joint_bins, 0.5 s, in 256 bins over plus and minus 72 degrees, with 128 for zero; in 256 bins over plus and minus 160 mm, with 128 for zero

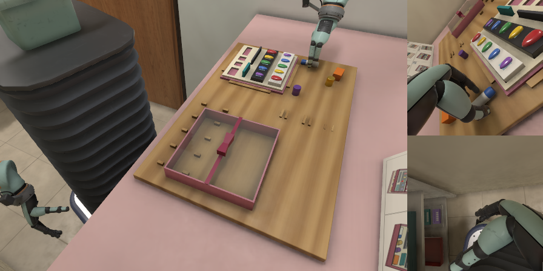R joints -27 13 -19 64 -143 1 -79, 136 -235 552, 67 57 -47, -5 -60 -80, 81, tips 13 -10 103, 18 89 104, 3 90 105. L joints 34 56 -18 31 130 -101 -77, 429 533 834, -1 0 -100, -33 94 1, 16, tips 13 -19 104, 13 -59 105, 6 -36 63. Torso joints 314. Base. Camera 661 -176 1255, -47 48 -74, 74 68 -2

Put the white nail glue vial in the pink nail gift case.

128 128 128 128 128 128 128 255 128 128 128 128 128 128 128 128 128 128 128 128 129 128 128 128 27 128 124 128 128 132 129 128 128 128 128 128 128 128
